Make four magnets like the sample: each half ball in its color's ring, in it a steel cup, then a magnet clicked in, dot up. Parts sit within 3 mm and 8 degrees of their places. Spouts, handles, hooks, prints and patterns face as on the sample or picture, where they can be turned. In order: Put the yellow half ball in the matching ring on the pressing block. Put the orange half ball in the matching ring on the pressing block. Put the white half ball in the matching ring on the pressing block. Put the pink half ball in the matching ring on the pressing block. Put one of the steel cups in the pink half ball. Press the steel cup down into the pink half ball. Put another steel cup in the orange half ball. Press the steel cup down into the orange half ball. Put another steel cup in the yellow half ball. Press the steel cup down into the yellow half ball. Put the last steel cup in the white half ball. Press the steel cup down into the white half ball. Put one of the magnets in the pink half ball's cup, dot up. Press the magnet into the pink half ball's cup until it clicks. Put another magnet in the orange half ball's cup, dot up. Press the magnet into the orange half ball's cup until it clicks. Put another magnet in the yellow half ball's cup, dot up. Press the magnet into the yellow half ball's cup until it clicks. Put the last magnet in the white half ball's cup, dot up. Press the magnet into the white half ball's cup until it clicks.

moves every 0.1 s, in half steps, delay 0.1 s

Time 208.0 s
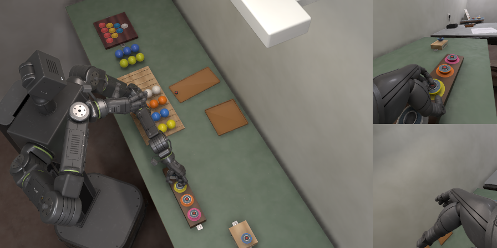C559 R447788457535528590593504463081t513490603i518589604m503590605r489590602l476588586e401793355 L477925429486584447403500526017t514481590i515440590m505463562r492466555l482467550e426894526

L494522502i498499503
hold
hold
Li498499504
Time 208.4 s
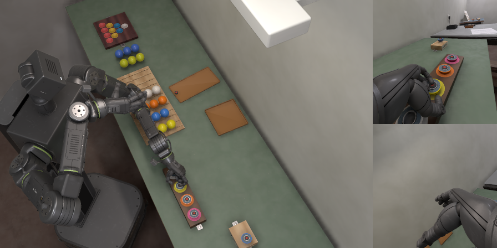C559 R446788457535528590593504463081t513490603i518589604m503590605r489590602l476588586e401794355 L477925429487584447403501526017t514481590i515440589m505463562r492466555l482467550e426894526

Li497499505
hold
L497518502i497499506
L495504503i497499506
L494486502i497498506
L494464502i497498505
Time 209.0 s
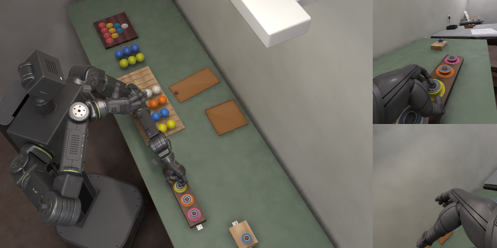C559 R447788457535528590593504463081t513490603i518589604m503590605r489590602l476588586e401794355 L477925429487584447403501526016t514481590i514441591m505463562r492466555l482467550e426894526

L496440505501496504500t500497500i499503502
L500418529501488502500t500495500i501510498
L503412561500478500500i502511497
L507434599500470500500i501509497
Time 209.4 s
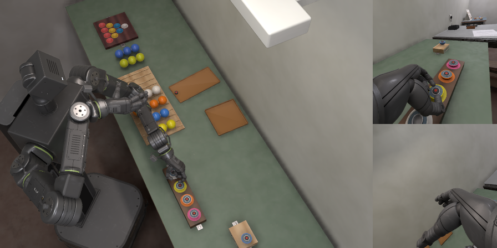C559 R447788457535528590593504463081t513490603i518589604m503590605r489590602l476588586e401794355 L477918430486584447403499524013t514479590i514443594m505463562r492466555l482467550e427893527

L509462627500464500500e469472589
L510486643501460502500t500499500
L510496650503458501500t500498500i500501500
L507500652503454501500t500497500
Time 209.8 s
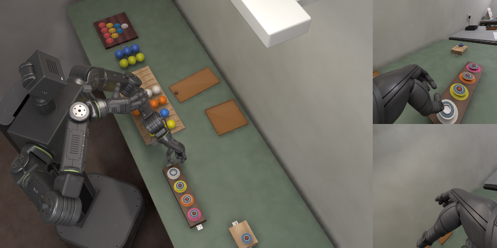C559 R447788457535528590593504463081t513490603i518589604m503590605r489590602l476588586e401794355 L479910451497584446400499503005t514475590i515452592m505463562r492466555l482467550e423890539

L505500654503452501500t500496500
L502502653503450501500t500495500
L500502653503448501500t500499499i500502499e435448578
L496502650503448501500t501498498i501504498m500500497r500500498l501500498
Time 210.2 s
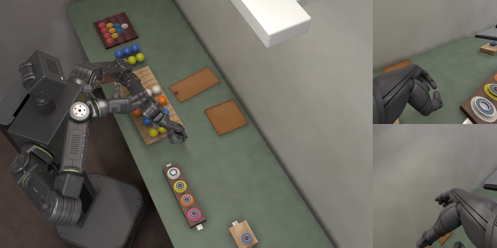C559 R447788457535528590593504463081t513490603i518589604m503590605r489590602l476588586e401794355 L480910475511584447403498477000t514471591i515452592m505463562r492466555l482467550e412883554

L495500649504448499500t501500500i500501500m499500500r500500501l501500500
L492502648504448499500t500497499i500502499m500500499r500500499l500500499
L488500650504446499500t500499501i500498501m500500502r500500501l500500501
L484502651503446501500e414468527
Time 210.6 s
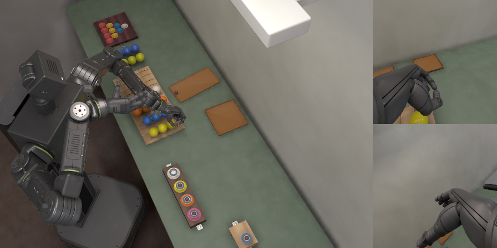C559 R447788457535528590593504463081t513490603i518589604m503590605r489590602l476588586e401794355 L480910499524585453413498451000t515469589i516454591m505463561r492466555l482467549e401875565

L481502653503448501500i500498501
L478502653504450502500
L475502652506450501500e416484504
L472508652506452501500e420488496
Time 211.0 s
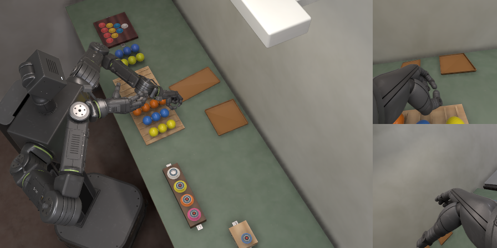C559 R447788457535528590593504463081t513490603i518589604m503590605r489590602l476588586e401794355 L478910523535586462429498429000t515469590i516452592m505463563r492466555l482467550e387871569

L473516649504454499500e427492492
L473536634503460501500e438500487
L476556618503466501500e452510482
L479568594503474501500e467518479
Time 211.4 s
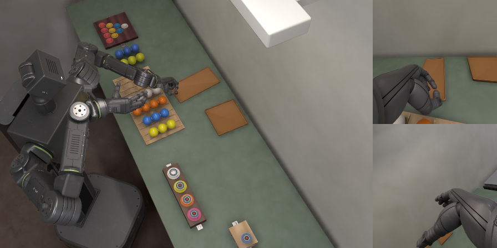C559 R447788457535528590593504463081t513490603i518589604m503590605r489590602l476588586e401794355 L474914546542586472448498415000t515469590i516452592m505463563r492466555l482467550e375869568

L483568572503480501500e478522479
L488558549e486520483
L489546534e492514488
L492528520e496508493
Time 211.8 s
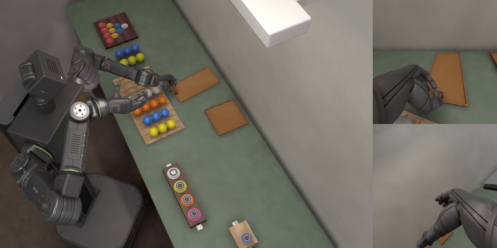C559 R447788457535528590593504463081t513490603i518589604m503590605r489590602l476588586e401794355 L472923557545587477456499410000t515469590i516452592m505463563r492466555l482467550e370872565

Le498502497
hold
hold
hold
hold
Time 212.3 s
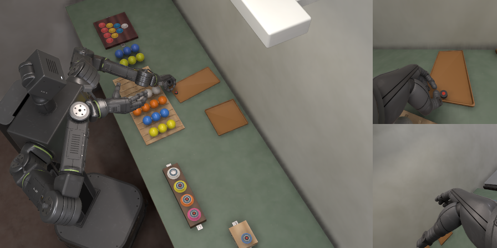C559 R447788457535528590593504463081t513490603i518589604m503590605r489590602l476588586e401794355 L472927559545587478457499410000t515469590i516452592m505463563r492466555l482467550e370872564

hold
hold
L498498497
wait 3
L505500494501500502500
L513506491503500505500
L518512488505500511500
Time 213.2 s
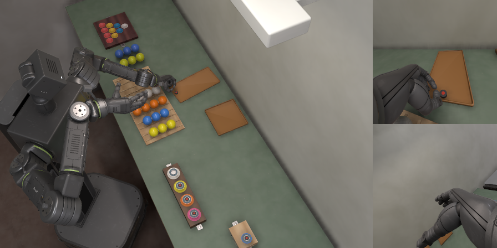C559 R447788457535528590593504463081t513490603i518589604m503590605r489590602l476588586e401794355 L472927559544587478457499410000t515469590i516452592m505463563r492466555l482467550e370873564

L519516489508500516500
L513518491508500516500
L507520496506500513500e534502508
L501516497
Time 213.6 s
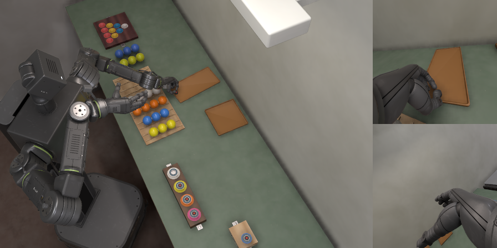C559 R447788457535528590593504463081t513490603i518589604m503590605r489590602l476588586e401794355 L475930557538590481457499410000t515469590i516452592m505463563r492466555l482467550e377874565

L499512498
L507506500
L514502503
L521502503
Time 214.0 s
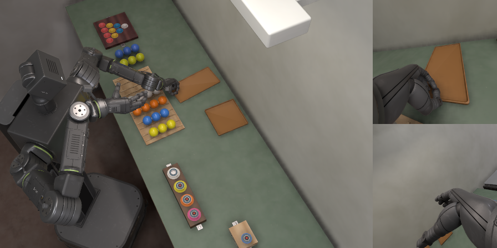C559 R447788457535528590593504463081t513490603i518589604m503590605r489590602l476588586e401794355 L475932557535592483457499410000t515469590i516452592m505463563r492466555l482467550e379874565

L525502505
L525500505t499500501i499499500
L525500505
L527500504
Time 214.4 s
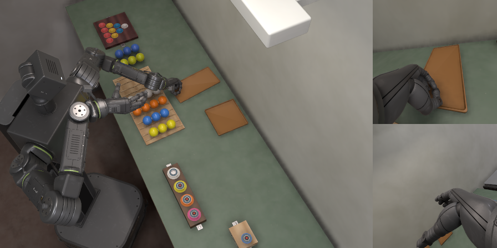C559 R447788457535528590593504463081t513490603i518589604m503590605r489590602l476588586e401794355 L479932558535592483457499410000t515469590i516453591m505463563r492466555l482467550e383875565

L525500505
L518494502
L508486502t500505501i499496500
L497482502498500497500t499512501i498490500
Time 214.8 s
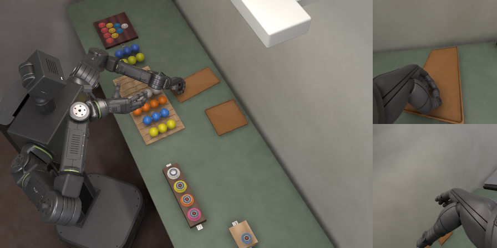C559 R447788457535528590593504463081t513490603i518589604m503590605r489590602l476588586e401794355 L483932559535592483457499410000t514468590i515452591m505463563r492466555l482467550e386876565

L488478503497500492500t499515501i498488500e479490505
L482480505494500487500t500510501i499491500e467492501
L480482506493500483500t500504499e460494498
L481484508494500485500
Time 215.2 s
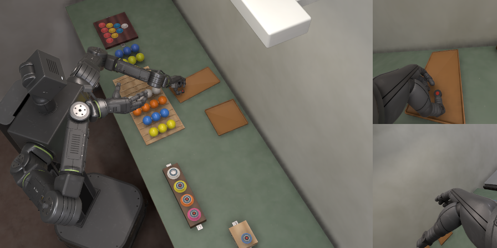C559 R447788457535528590593504463081t513490603i518589604m503590605r489590602l476588586e401794355 L483929559538591481457499410018t514482592i514440592m505463563r492466555l482467550e384874566

L483484507495500489500t500500499
L489488505497500492500
hold
L496496501
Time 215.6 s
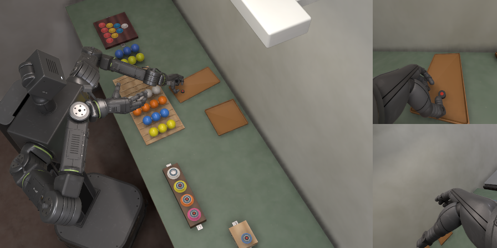C559 R447788457535528590593504463081t513490603i518589604m503590605r489590602l476588586e401794355 L481927560544587478457499410019t514482590i514439591m505463563r492466555l482467550e379874566

hold
hold
L508506494
L519514489
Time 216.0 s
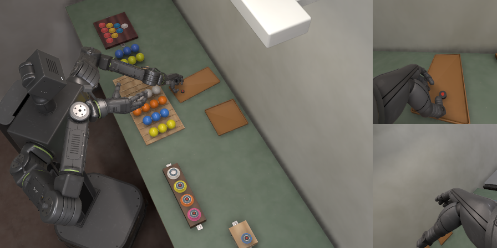C559 R447788457535528590593504463081t513490603i518589604m503590605r489590602l476588586e401794355 L480927561545587478457500410019t514482590i514439591m505463563r492466555l482467550e378874565

L521524488
L515532490
L507532496
L501526497
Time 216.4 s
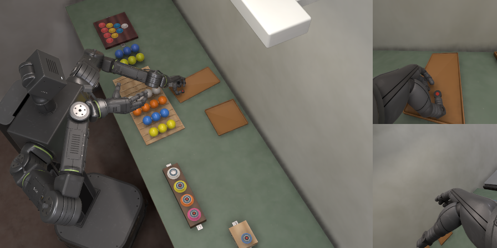C559 R447788457535528590593504463081t513490603i518589604m503590605r489590602l476588586e401794355 L483930559545587478457500410019t514482590i514439591m505463563r492466555l482467550e381877564

L497516499
L497512499
L497506499
hold
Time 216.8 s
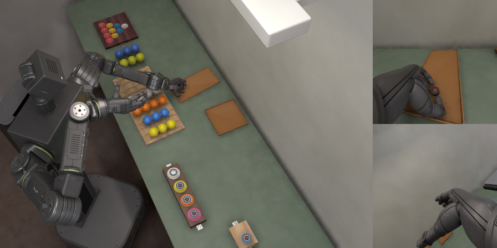C559 R447788457535528590593504463081t513490603i518589604m503590605r489590602l476588586e401794355 L484934559545587478457500410019t514482590i514439591m505463563r492466555l482467550e382878562

hold
Lt500495500i500504500
hold
Li500504501
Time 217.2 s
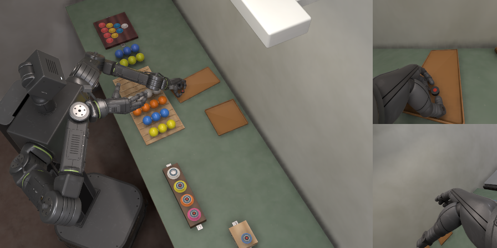C559 R447788457535528590593504463081t513490603i518589604m503590605r489590602l476588586e401794355 L484934559545587478457500410016t515480590i514441591m505463563r492466555l482467550e382879562

Li501504501
Li500504501
Lt499498501i500504501
Lt499497500i500504500
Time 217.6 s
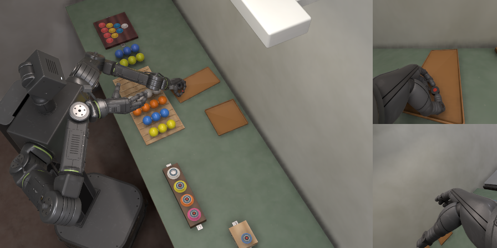C559 R447788457535528590593504463081t513490603i518589604m503590605r489590602l476588586e401794355 L484934559545587478457500410011t515477590i515446591m505463563r492466555l482467550e382879562

Lt500497500i501505500
Lt500496500i501505500
Lt499500500i500501500m500500499
Lt500498499i500502499m500500497r500500498l500500498
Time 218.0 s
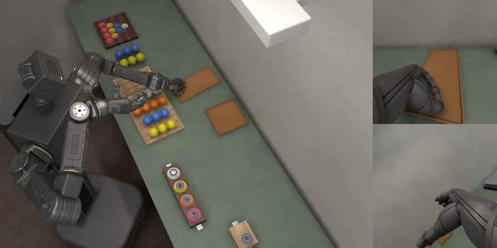C559 R447788457535528590593504463081t513490603i518589604m503590605r489590602l476588586e401794355 L484934559545587478457500410007t515476591i515449592m505463563r492466555l482467550e382879562

hold
Lt500496499i500503499m500500497r500500497l501500498
Lm500500497l501500498
hold
Lm500500497r500500498l500500498
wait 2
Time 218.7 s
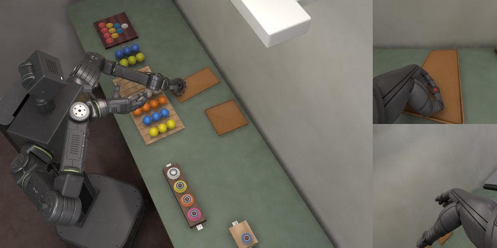C559 R447788457535528590593504463081t513490603i518589604m503590605r489590602l476588586e401794355 L484934559545587478457500410007t515475590i515449591m505463557r492466552l483467547e382879562

L497496499
L497490499e501492509
L497470499e500482514
L497444499t500498499r500499499l500499499e499470523
L496412498500508500500m500500501l500499500e496452534
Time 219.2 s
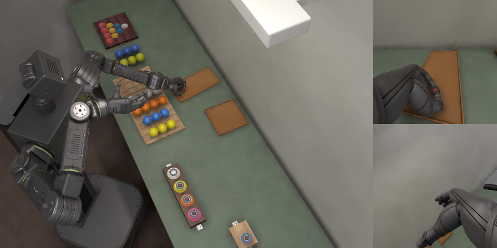C559 R447788457535528590593504463081t513490603i518589604m503590605r489590602l476588586e401794355 L484932559545587478457499410007t515475590i515449592m505463556r492466551l482467546e382878563

L498388489500516500500r500499500e495438542
L496386462500524500500e497438538
L493398430500528500500e503450529
L491430395500532500500e512472518
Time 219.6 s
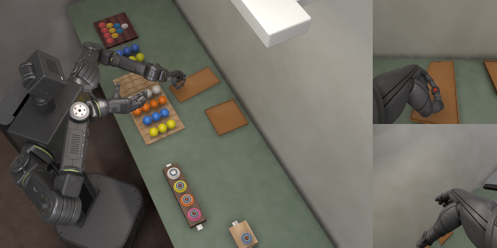C559 R447788457535528590593504463081t513490603i518589604m503590605r489590602l476588586e401794355 L483916556543587475450500413007t515475590i515449592m505463557r492465550l482466546e381869569

L487462371500536500500e523490509
L487484356500538500500e534500504
L484496351500540500500t500497499i501504498e543504500
L485500350499542498500r500500499e555506499
